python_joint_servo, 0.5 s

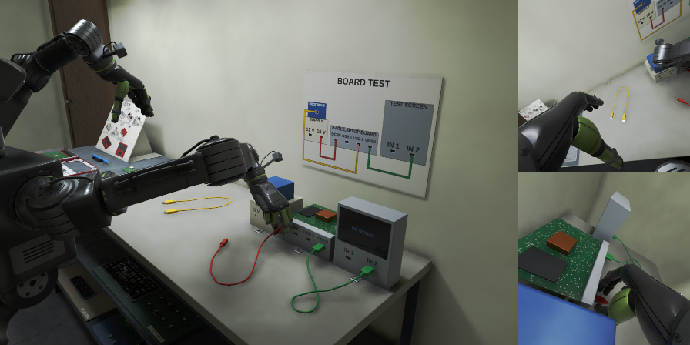R joints 112 47 -124 82 -102 102 -37, 512 -441 50, 11 -7 -99, -37 -93 2, 22, tips 15 28 124, 25 65 125, 7 65 125, -10 40 63, -21 38 57. L joints 137 6 -77 88 99 -104 85, 355 -68 358, 0 0 -100, -100 0 0, 96, tips 15 12 123, 21 -106 124, 4 -106 125, -13 -107 122, -28 -104 102. Torso joints 327. Base. Camera -314 -890 521, 81 50 -31, 53 -85 0
right.servo_j([1.957, 0.825, -2.168, 1.435, -1.772, 1.772, -0.642])
right.gripper.move(0.022)
right.move_thumb(0.015, 0.028, 0.124)
right.move_index(0.025, 0.065, 0.125)
right.move_middle(0.007, 0.065, 0.125)
right.move_ring(-0.010, 0.040, 0.063)
right.move_little(-0.021, 0.038, 0.057)
left.servo_j([2.386, 0.096, -1.353, 1.535, 1.735, -1.808, 1.477])
left.gripper.move(0.096)
left.move_thumb(0.015, 0.012, 0.123)
left.move_index(0.021, -0.106, 0.124)
left.move_middle(0.004, -0.106, 0.125)
left.move_ring(-0.013, -0.107, 0.122)
left.move_little(-0.028, -0.104, 0.102)
torso.move(0.327)
base.move(0.000, 0.000, 0.000)

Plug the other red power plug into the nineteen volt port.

right.servo_j([2.016, 0.857, -2.158, 1.503, -1.761, 1.830, -0.634])
right.gripper.move(0.020)
right.move_thumb(0.015, 0.029, 0.125)
right.move_middle(0.006, 0.064, 0.125)
right.move_ring(-0.010, 0.040, 0.065)
right.move_little(-0.021, 0.039, 0.059)
left.servo_j([2.386, 0.096, -1.352, 1.536, 1.735, -1.808, 1.478])
